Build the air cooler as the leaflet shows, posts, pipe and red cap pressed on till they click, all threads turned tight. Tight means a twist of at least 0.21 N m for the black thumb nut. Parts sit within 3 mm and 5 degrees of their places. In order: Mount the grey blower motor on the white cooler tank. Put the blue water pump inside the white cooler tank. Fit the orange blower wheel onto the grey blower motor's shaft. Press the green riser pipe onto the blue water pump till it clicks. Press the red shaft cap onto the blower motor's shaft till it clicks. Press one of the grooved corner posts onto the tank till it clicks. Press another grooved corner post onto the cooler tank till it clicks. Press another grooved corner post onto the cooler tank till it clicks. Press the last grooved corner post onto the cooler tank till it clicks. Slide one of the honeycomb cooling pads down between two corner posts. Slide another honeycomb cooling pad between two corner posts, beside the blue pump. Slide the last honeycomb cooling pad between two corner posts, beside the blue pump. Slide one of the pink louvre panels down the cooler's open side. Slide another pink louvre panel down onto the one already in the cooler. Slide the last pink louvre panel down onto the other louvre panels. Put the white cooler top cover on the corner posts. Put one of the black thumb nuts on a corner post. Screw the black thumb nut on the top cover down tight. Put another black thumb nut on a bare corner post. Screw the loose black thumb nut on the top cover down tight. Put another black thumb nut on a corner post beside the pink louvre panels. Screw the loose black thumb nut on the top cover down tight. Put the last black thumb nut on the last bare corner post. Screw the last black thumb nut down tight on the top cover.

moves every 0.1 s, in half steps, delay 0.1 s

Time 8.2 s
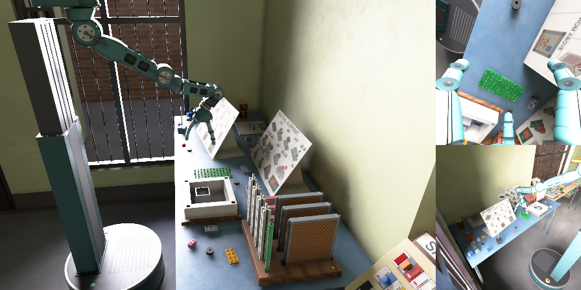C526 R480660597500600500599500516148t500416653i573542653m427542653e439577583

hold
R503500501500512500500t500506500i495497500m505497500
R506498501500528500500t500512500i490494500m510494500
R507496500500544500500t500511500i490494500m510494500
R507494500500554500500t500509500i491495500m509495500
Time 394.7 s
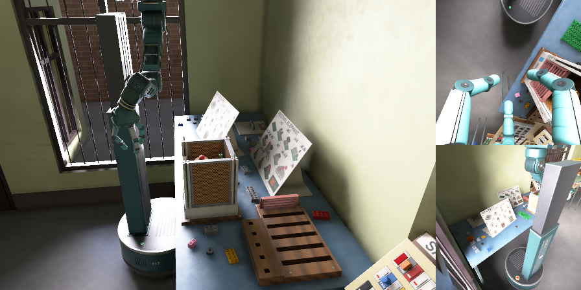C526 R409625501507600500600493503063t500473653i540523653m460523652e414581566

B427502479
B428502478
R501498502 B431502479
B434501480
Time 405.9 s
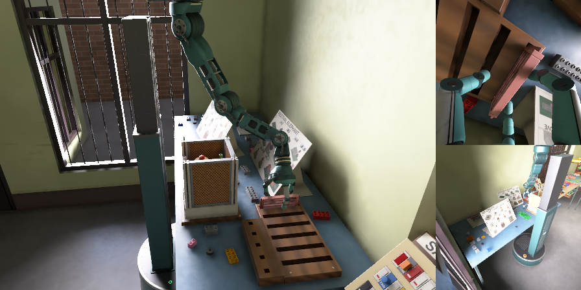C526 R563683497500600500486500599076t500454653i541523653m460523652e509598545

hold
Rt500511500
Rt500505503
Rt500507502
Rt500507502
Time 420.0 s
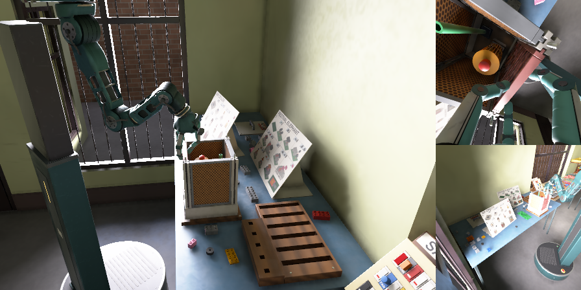C526 R470633508495600504401496487052t500495651i542524653m458524653e402606525

Rt500494499
hold
Rt500494499
Rt500495499
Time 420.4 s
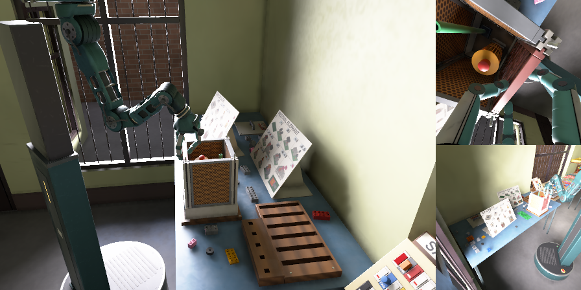C526 R470634508495600505401495487052t500490650i540523653m460523653e401607525

Rt500494499
Rt500491501
Rt500490502
Rt500493502
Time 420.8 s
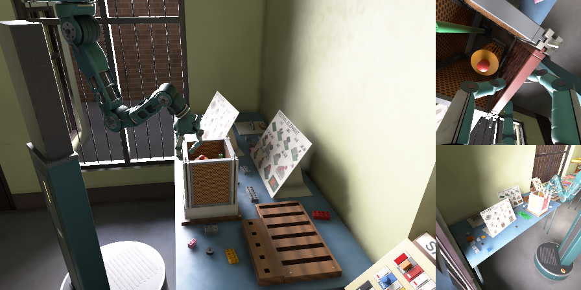C526 R469634508495600505401495487057t500481650i540523653m460523653e401607525

hold
hold
R499498498
R497494499
R497482499
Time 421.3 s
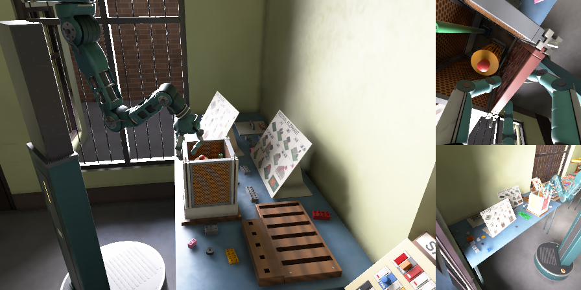C526 R469634508495600505401496487060t500476652i540523653m460523653e401607525

R497470499
R500454500t500499500
R500448500t500498501
R500462500t500497501
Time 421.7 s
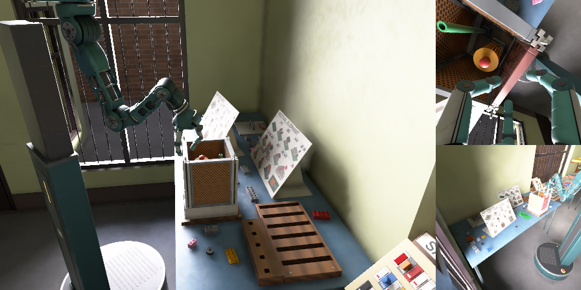C526 R469626507495600505401496487060t500476652i539523653m461522653e405605524

hold
hold
Rt500499500
R501494502t500488500i494496500m506497500
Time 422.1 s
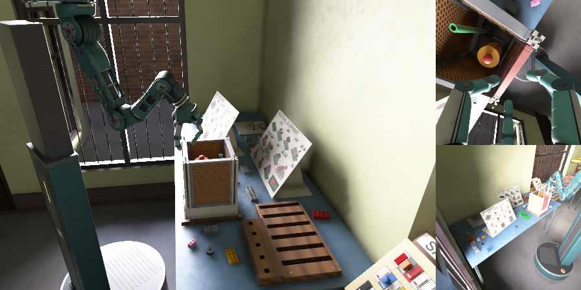C526 R469623507495600505401496487061t500473653i539523653m461522653e406605523

R504468507500498500500
R511446517500492500500
R528456546499482498500
R541482576499474498500
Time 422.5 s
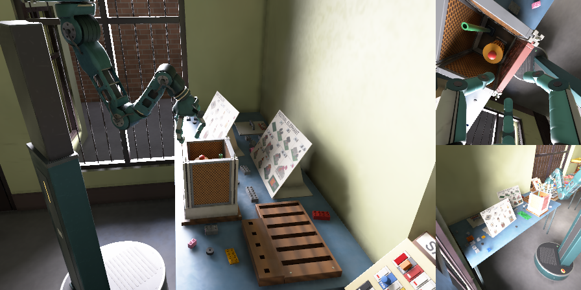C526 R472615512495600504402496481061t500462653i534520653m467519653e412602523

R545510595500468500500
R543526601500468500500
R537532603499468498500
R529532603501468497500
